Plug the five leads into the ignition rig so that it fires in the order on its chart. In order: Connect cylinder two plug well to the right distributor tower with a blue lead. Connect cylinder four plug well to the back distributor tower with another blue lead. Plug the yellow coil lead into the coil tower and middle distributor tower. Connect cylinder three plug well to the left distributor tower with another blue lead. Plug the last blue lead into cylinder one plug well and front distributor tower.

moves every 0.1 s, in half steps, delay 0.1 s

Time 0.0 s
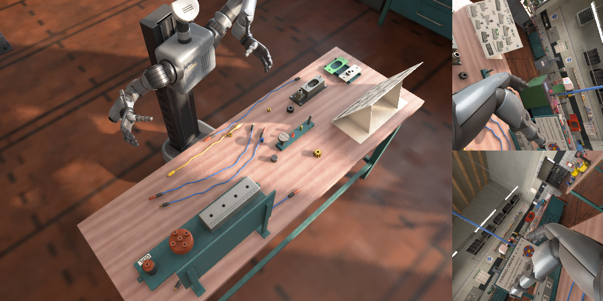C556 R409773461587483455454500411096t517487622i529606624m506607625r482607621e370833576 L531757543486492401409461516096t517513622i529394623m506393625r482393621e528752680

hold
R500496500 L500496500
R500486500e500486500 L500486500e500486500
R500472500e503472500 L500472500e500470500
R500460500e500460500 L500460500e500460500
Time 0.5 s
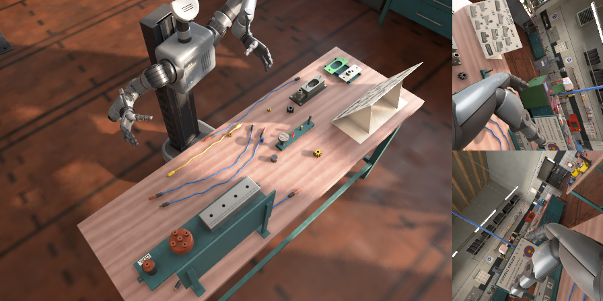C556 R409770461588483455454500411096t517487622i529606624m506607625r482607621e370832576 L531755543486492401409461516096t517513622i529394623m506393625r482393621e528751680

R500452500e491452498 L500452500e500458500
R500450500e489452498 L500450500e500458500
R500456500e496458499 L500456500e500460500
R500460500e500462500 L500460500e500460500
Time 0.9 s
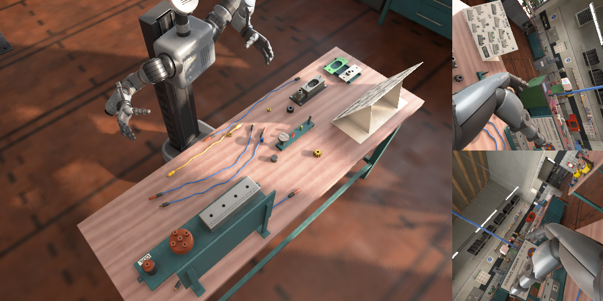C556 R409760461588483455454500411096t517487622i529606624m506607625r482607621e368822575 L531744543486492401409461516096t517513622i529394623m506393625r482393621e528742680

R500460500e500462500 L500462500e500462500
R500462500e504464501 L500464500e500462500
R500462500e503462500 L500462500e500460500
R500460500e500460500 L499458502e500460500
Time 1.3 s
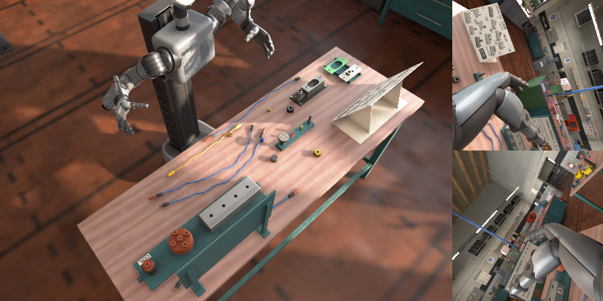C556 R409751461587483455454500411096t517487622i529606624m506607625r482607621e368813575 L531736543486492401409461516096t517513622i529394623m506393625r482393621e528734680

R500460500e500460500 L500460500e500460500
R500462500e502460501 L500462500e500460500
R500462500e503462500 L500462500e500460500
R500468500e509466502 L500468500e500460500
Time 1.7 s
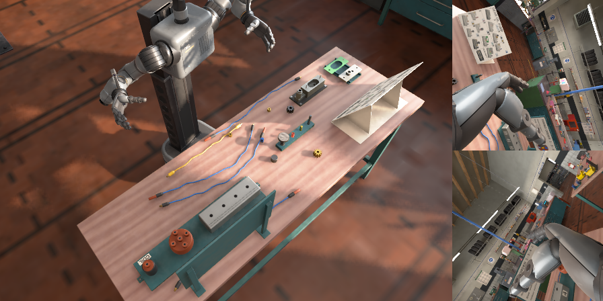C556 R409742461588483455454500411096t517487622i529606624m506607625r482607621e368804575 L531727543486492401409461516096t517513622i529394623m506393625r482393621e528725680

R500480500e515478505 L500480500e500468500
R500492500
hold
hold
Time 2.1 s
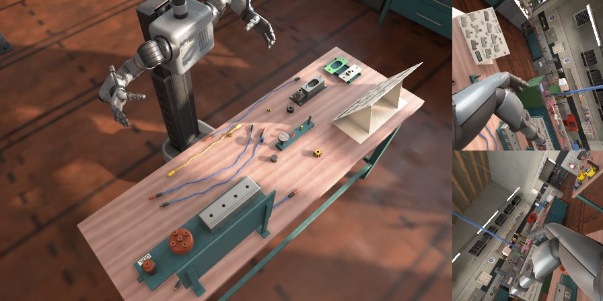C556 R409739461587483455454500411096t517487622i529606624m506607625r482607621e371799576 L531723544486492401409461516096t517513622i529394623m506393625r482393621e528718680

hold
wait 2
Lr500504501
Lr502523500
Lr505557482
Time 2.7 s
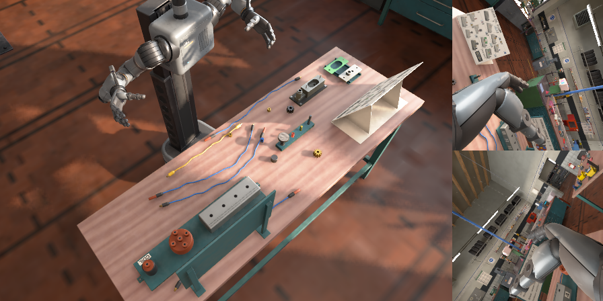C556 R409739461587483455454500411096t517487622i529606624m506607625r482607621e370799576 L531723544486492401409461516096t517513622i529394623m506393625r482394621e528718680

Lr504559456
Lr502537451
hold
hold
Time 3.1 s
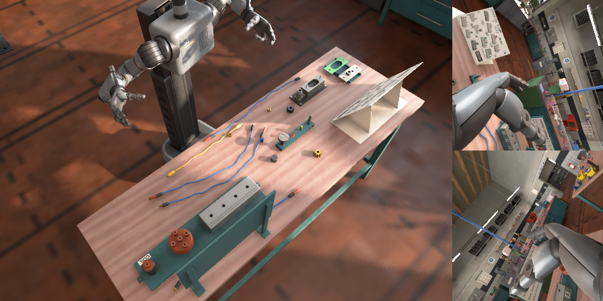C556 R409739461587483455454500411096t517487622i529606624m506607625r482607621e370799576 L531723543486492401409461516096t517513622i529394623m506393625r487459582e528718680

Lr500500494
hold
Rr500497501
Rr502477499
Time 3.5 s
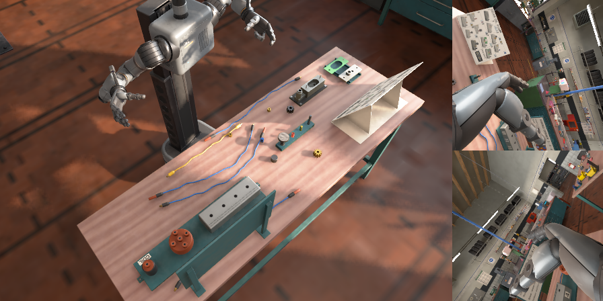C556 R409739461587483455454500411096t517487622i529606624m506607625r482607621e370799576 L531723543486492401409461516096t517513622i529394623m506393625r487460568e528718680

Rr505443481
Rr504441456
Rr502463451
hold
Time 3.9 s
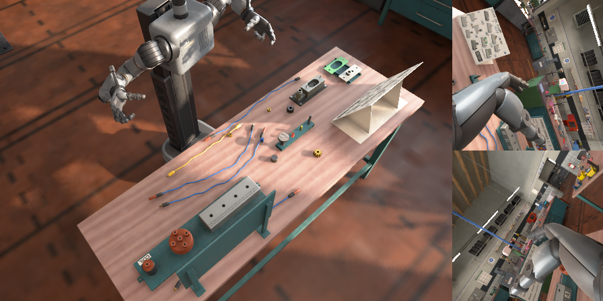C556 R409739461587483455454500411096t517487622i529606624m506607625r487550601e370799576 L531723543486492401409461516096t517513622i529394623m506393625r487460567e528718680

Rr500499489
Rr500500495
Rr500501496
L500500500499500504500
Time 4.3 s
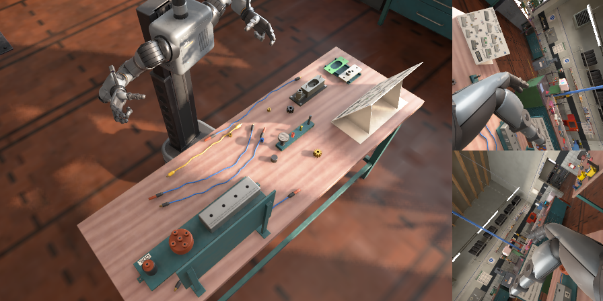C556 R409739461587483455454500411096t517487622i529606624m506607625r487540569e370799576 L531723543486492401409461516096t517513622i529394623m506393625r487460567e528718680

Rr500500499 L502504504497500513500
L505508507496500523500
L506512508494500534500
L507514511489500546500
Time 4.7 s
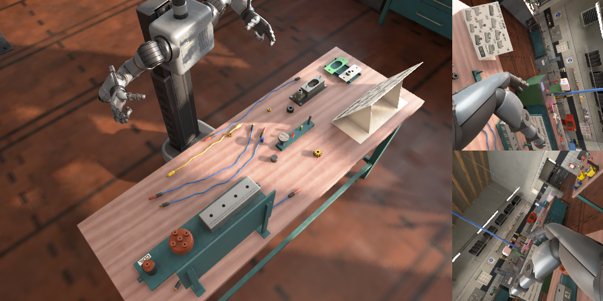C556 R409739461587483455454500411096t517487622i529606624m506607625r487540567e370799576 L531724544487489401414453517096t517513622i529394623m506393625r487460567e528720681

L505514512486500556500
L508512515482498567500
L510508516478498578500
L511502518473498587500
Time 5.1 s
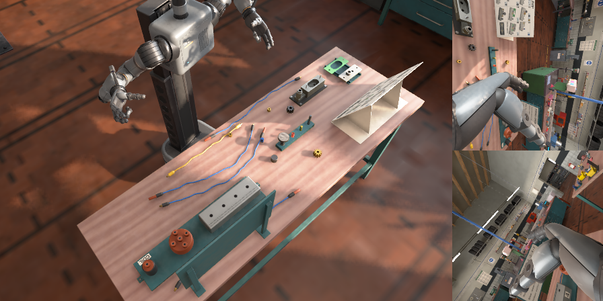C556 R409739461588483455454500411096t517487622i529606624m506607625r487540567e370799576 L533726547495475403441423523096t517513622i529394623m506393625r487460567e527725684

L518496518469496595500e495544522
L527490521464494603500e496552520
L537484524459494610500
L548482528455492614500
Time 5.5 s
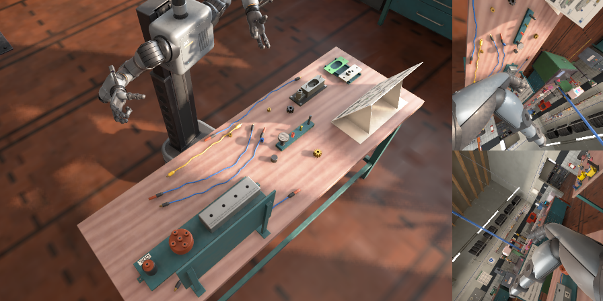C556 R409739461588483455454500411096t517487622i529606624m506607625r487540567e370799576 L538725551524459412505410543096t517513622i529394623m506393625r487460567e526735689

L561484534450490620500
L574492537447488623500
L587504540447486626500
L597520544445486629500
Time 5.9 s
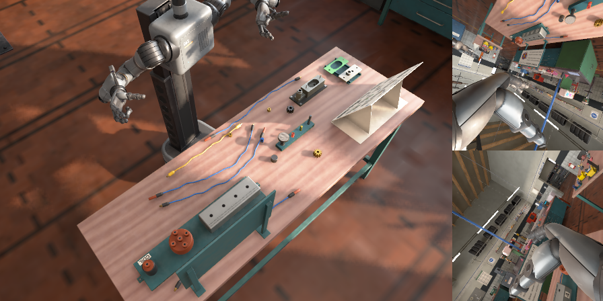C556 R409739461588483455454500411096t517487622i529606624m506607625r487540567e370799576 L553722559565472429563467571096t517513622i529394623m506393625r487460567e523748693

L601540545445486629500
L600564543446484628500
L592586540447484626500
L579604534450484623500e480570493
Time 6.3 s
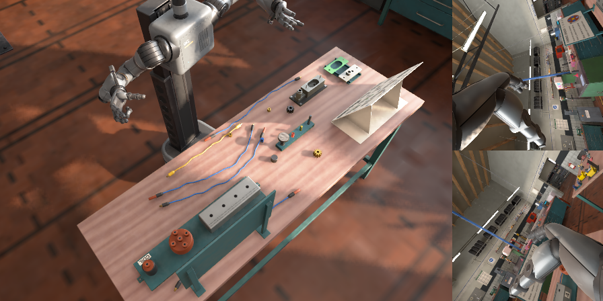C556 R409739461588483455454500411096t517487622i529606624m506607625r487540567e370799576 L576732569577521439541557571096t517513622i529394623m506393625r487460567e520762694

L564618523454484618500
L543632511458486614500
L524632502463488608500e482552487
L507630495467490600500e482548484
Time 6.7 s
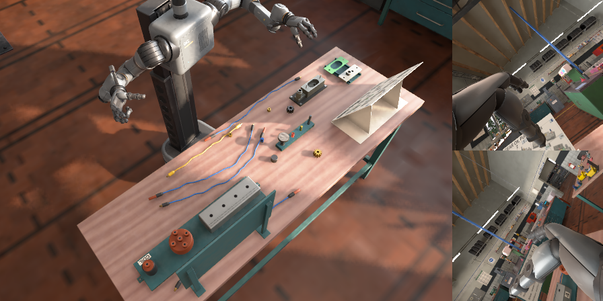C556 R409739461588483455454500411096t517487622i529606624m506607625r487540567e370799576 L590759574544557431463582544096t517513622i529394623m506393625r487460567e516777691

L492622488473492593500e485544484
L479610482478494584500
L470596480482496574500
L467582480486496562500e488528487
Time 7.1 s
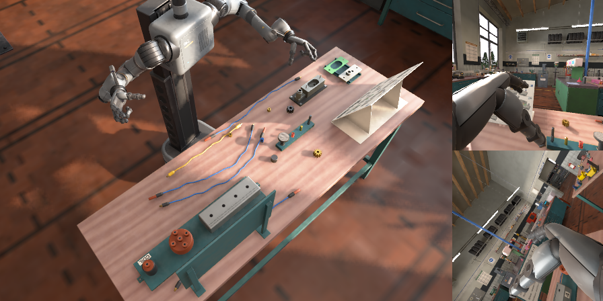C556 R409739461588483455454500411096t517487622i529606624m506607625r487540567e370799576 L588784572509559420417549527096t517513622i529394623m506393625r487460567e512786688

L469566481490498552500e489528485
L473548482492498540500e493518489
L479532487495500527500e495510493
L488516492497500513500e497504497
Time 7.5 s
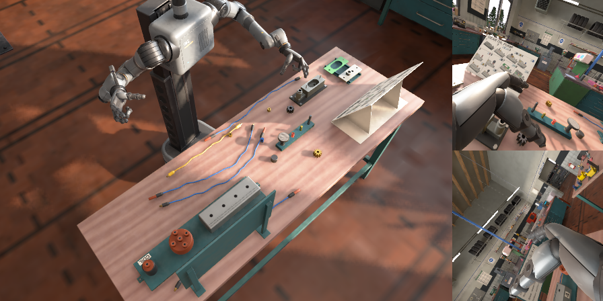C556 R409739461587483455454500411096t517487622i529606624m506607625r487540567e370799576 L580801567484547413402506521096t517513622i529394623m506393625r487460567e510792685

L494506498499500504500e500502500
hold
L502498501
hold
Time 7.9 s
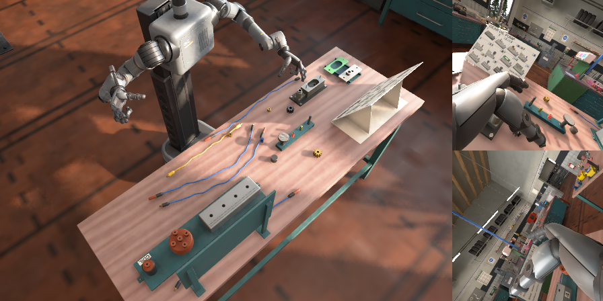C556 R409739461588483455454500411096t517487622i529606624m506607625r487540567e370799576 L578804566481545413402500521096t517513622i529394623m506393625r487460567e509793685

hold
R502498501500498497500
R504492501502494489500
R510484501503490479500
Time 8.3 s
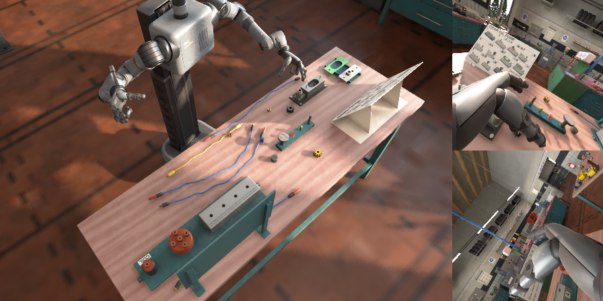C556 R409738461588482455455501411096t517487622i529606624m506607625r487540567e370800576 L578804566481545413402500521096t517513622i529394623m506393625r487460567e510793685

R514476502505484467500e498504487
R516468503509478455500e493502484
R516464503513472445500e494508476
R514460502515466436500e498512469
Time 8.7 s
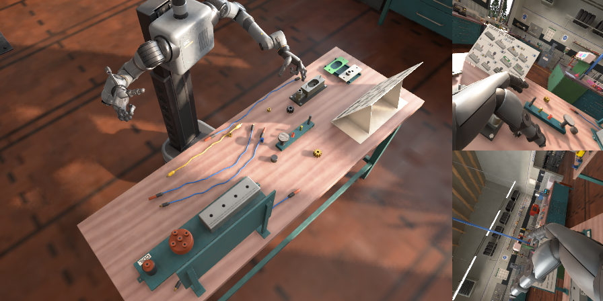C556 R412733462586463464468515407096t517487622i529606623m506607625r487540567e369800572 L579803566481545413402500521096t517513622i529394623m506393625r487460567e509792685

R513458498520460428500e499514465
R509458492528454418500e498514459
R507462485534446414500e497514455
R508470478541440409500e499512452
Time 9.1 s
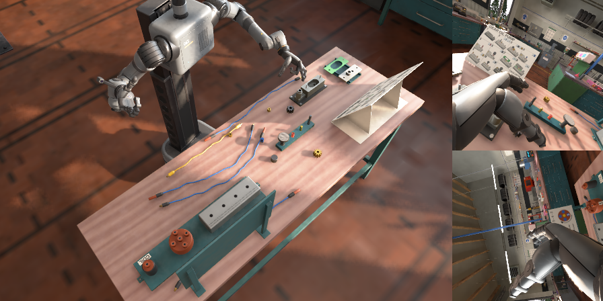C556 R414722462562425478512536408096t517487622i529606623m506607625r487540567e369803564 L578803566481545413402500521096t517513622i529394623m506393625r487460567e509792685

R512482468548432407500e502512449
R518494457557424406500e501512443
R531506448565420408500e501510440
R551518441572414409500e502506439
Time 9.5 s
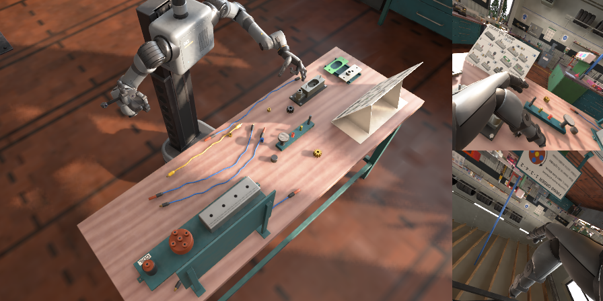C556 R415717455513407465579531447096t517487622i529606623m506607625r487540567e369806553 L578804566481545413402500521096t517513622i529394623m506393625r487460567e509793685

R572532441580408413500
R595544447586404418500
R617552458592402423500
R637560475598402431500
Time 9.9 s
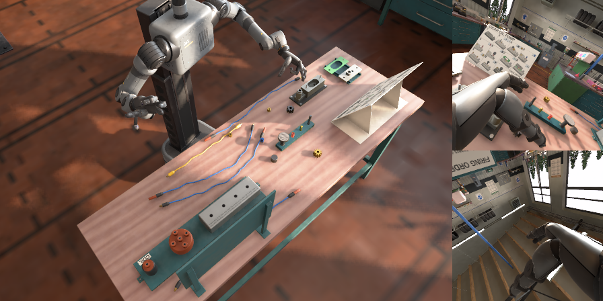C556 R430724441501442419596477518096t517487622i529606623m506607625r487540567e370807539 L578803566481545413402500521096t517513622i529394623m506393625r487460567e509792685

R650570494606402441500
R651580514613406452500
R635588526609420465500
R612596530606438478500e504490464
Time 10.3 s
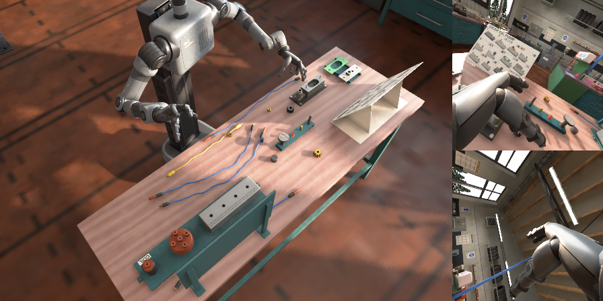C556 R464742438554502416548417528096t517487622i529606623m506607625r487540567e373806525 L579804566481545413402500521096t517513622i529394623m506393625r487460567e509793685

R592600531600452488500e502490470
R576598534595464494500e500488476
R567594536592470497500e500490479
R557590538588476499500e501490480
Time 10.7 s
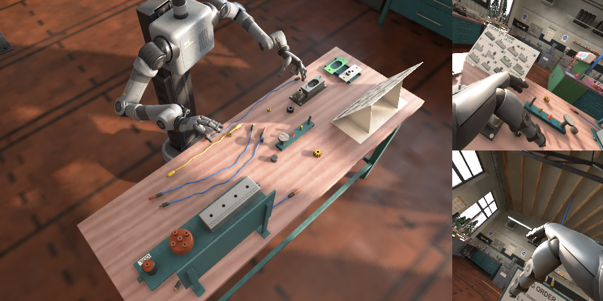C556 R487765447582543463535410474096t517487622i529606623m506607625r487540567e374805518 L579803566481545413402500521096t517513622i529394623m506393625r487460567e509793685

R548584539582482502500e503492481
R540576539575488504500e503492481
R534570537570492507500e502492483
R528564535564494508500e503492484
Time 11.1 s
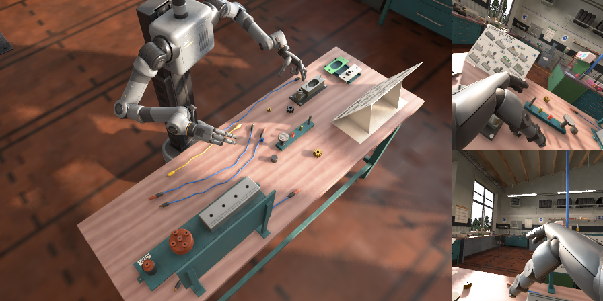C556 R498784457585553507542442430096t517487622i529606623m506607625r487540567e375803514 L579804566481545413402500521096t517513622i529394623m506393625r487460567e509793685

R522558532556496508500e502494489
R516550527548500509500e501494490
R512542523540502508500e501494490
R507534519532500506500e501496493
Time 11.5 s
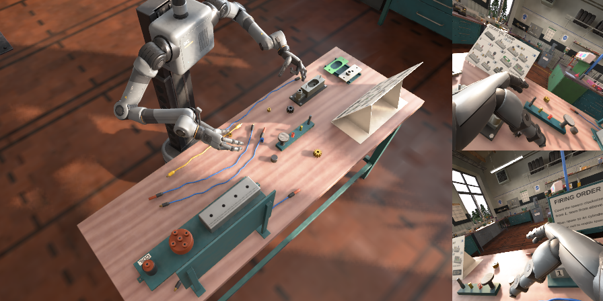C556 R503797465581549532547480414096t517487622i529606623m506607625r487540567e376802512 L579803566481545413402500521096t517513622i529394623m506393625r487460567e509792685

R505526515523500507500e501498493
R503516508515502505500e501498496
R502508504509502502500
hold
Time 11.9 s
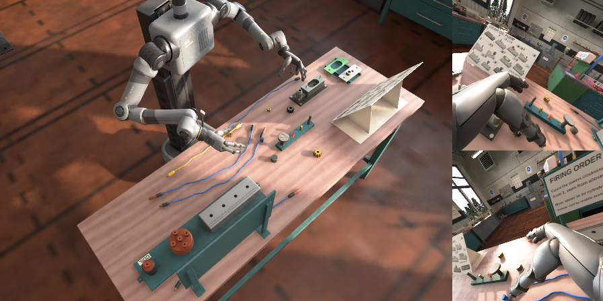C556 R505803469579546541546499411096t517487622i529606623m506607625r487540567e376801510 L579804566481545413402500521096t517513622i529394623m506393625r487460567e509792685

hold
hold
B500500495
R500500500 B500500482
R498500499 L498500499 B500500465
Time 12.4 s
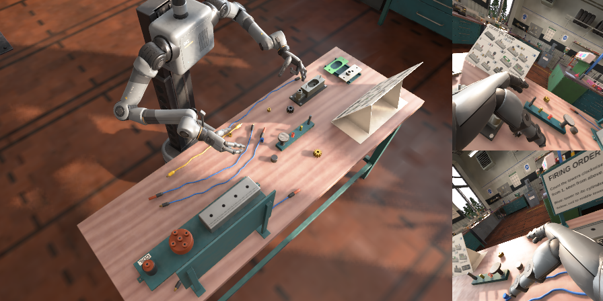C556 R505803469579545541546500411096t517487622i529606623m506607625r487540567e376801511 L578804565481545413402500522096t517513622i529394623m506393625r487460567e510792685

B500500450
L496498495 B500500439
R496500499 B500500433
R497500501 B500500430
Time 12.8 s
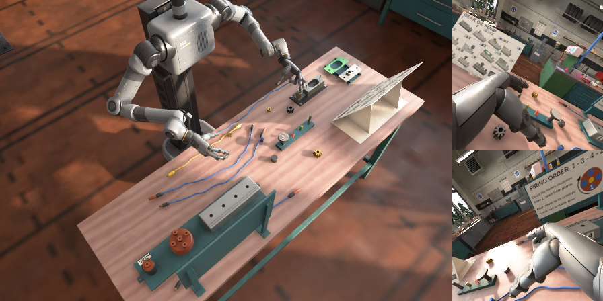C556 R486803461584545530533500406096t517487622i529606623m506607625r487540567e364801520 L572803546469545416406500535096t517513622i529394623m506393625r487460567e521793673

L500500500 B500500432
B500500436
R500500500 B500500445
B500500457
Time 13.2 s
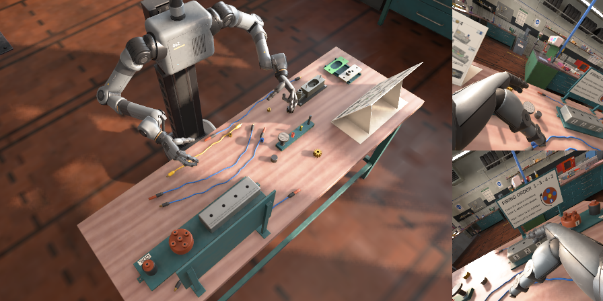C556 R456803453588545512513500401096t517487622i529606623m506607625r487540567e349801536 L558803518452545425416500554096t517513622i529394623m506393625r487460567e535793654

L501500503 B500500472
R504500501 L503500503 B500500488
R506500502 L505500505 B505500498
L503500503 B516500502
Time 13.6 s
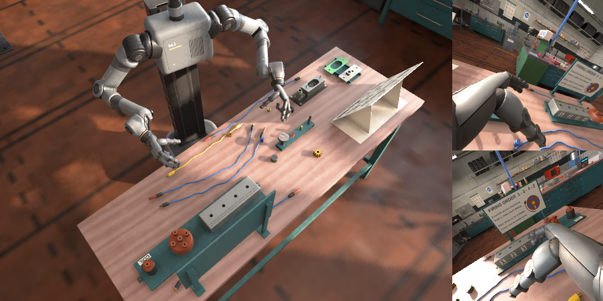C556 R442804452589545503503500400096t517487622i529606623m506607625r487540567e344801545 L550803507445545430421500561096t517513622i529394623m506393625r487460567e540793644

B530500501
B541500501
B551500500
B557500500
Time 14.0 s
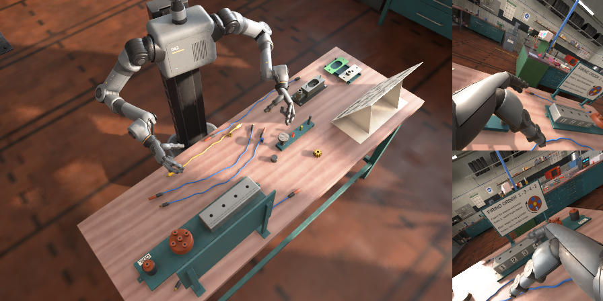C556 R448803442589545503504500400096t517487622i529606623m506607625r487540567e350802534 L556803498446545429421500561096t517513622i529394623m506393625r487460567e545793634

B561500500
B561500501
B558500501
B552500500
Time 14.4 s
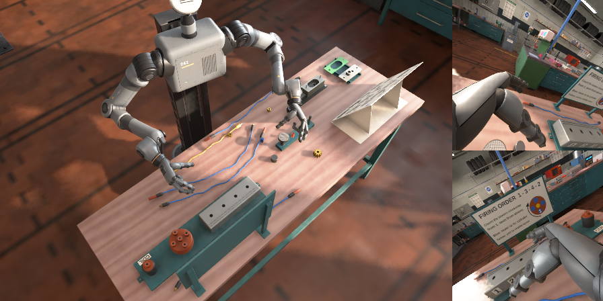C556 R461804418589545504504500400096t517487622i529606623m506607625r487540567e362802511 L568803474445545429421500561096t517513622i529394623m506393625r487460567e557793611

B543500500
R496496505 B532500500
B520500500
hold
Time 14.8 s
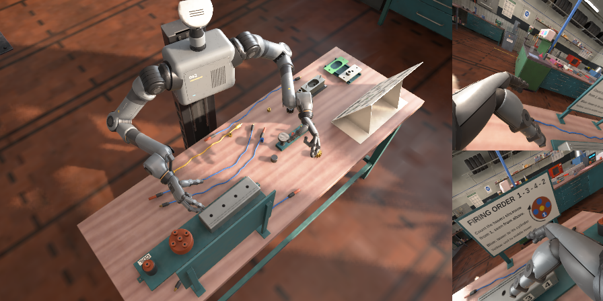C556 R470804400589545504504501400096t517487622i529606623m506607625r487540567e371801493 L578804456445545430421500561096t517513622i529394623m506393625r487460567e566792594

hold
L496496505t500499500m500501500 B500500500
L497500497504500495500t500494502i499506501m500506500
L498506485509502488500t500489502i499511501m500512500
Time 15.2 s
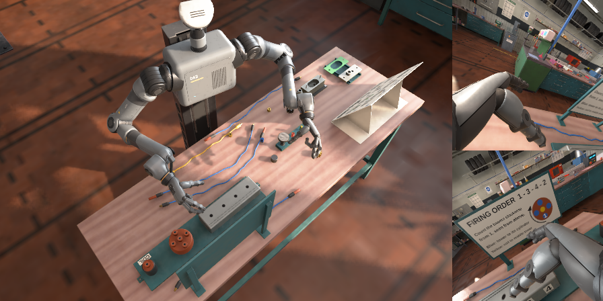C556 R470803399589545504504500400096t517487622i529606623m506607625r487540567e372801491 L578803455446545429421500561096t517513622i529394623m506393625r487460567e567792592

L498508479515502483500t500486501i499511500m500512500
L494510478516502480500t500489500i499512500m500512500
L490508476519504476500t500491499i499512500m500512500
L488510474522504473500t500489500i499513500m500512500
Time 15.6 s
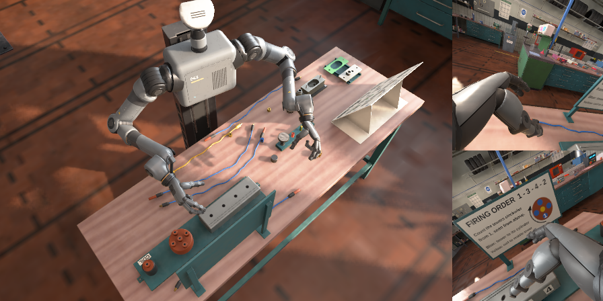C556 R471804399589545504504500400096t517487622i529606623m506607625r487540567e372801491 L578805451451558435422504562074t517498624i528408624m506407625r487460567e570793587

L490512470522502473500t500486500i499512500m500512500
L490514468522502473500t500488500i499512500m500512500
L490512470522504471500t500490500i500505500m500507500
L489512472522504471500t500498500i500505500m500505500
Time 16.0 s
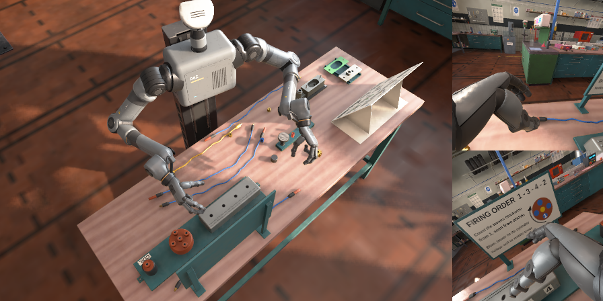C556 R471804399589545504504500400096t517487622i529606623m506607625r487540567e372801491 L575809445463577447424509565044t517484624i526424625m506423625r487460567e575793576

L489512472522504473500t500498500m500503500
L488512470522504473500t500501500i500501500m500501500e522488435
L488512470522502471500t500493499i500503499m500504499r500499499
L490514470522502471500t500498500i500501500m500501500r500499500
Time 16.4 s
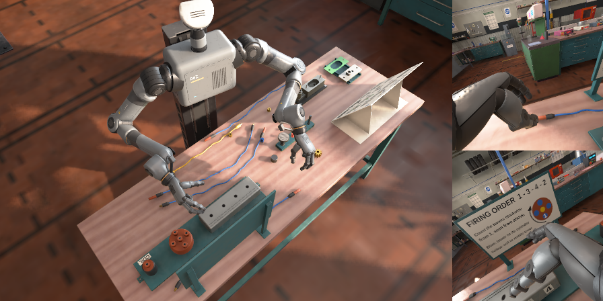C556 R471803399589545504504500400096t517487622i529606623m506607625r487540567e372802491 L574812439480591462429513569036t517480624i526429625m506428625r487460567e580791562

L488514470524504473500t500496500i500502500m500502500
L488514470524504473500t500501500i500499500m500499500
L488516470522504473500i500499500m500499500
L488518470522504473500
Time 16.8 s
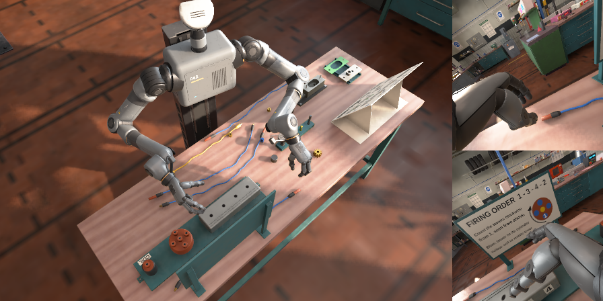C556 R471803399589545504504500400096t517487622i529606623m506607625r487540567e372802491 L572816433500598480433515573030t517477623i526430624m506430624r487459567e581790547

L489520472522502473500
L487522472522502471500r500501500
L487526472522504471500
L489530472522504473500e480490438
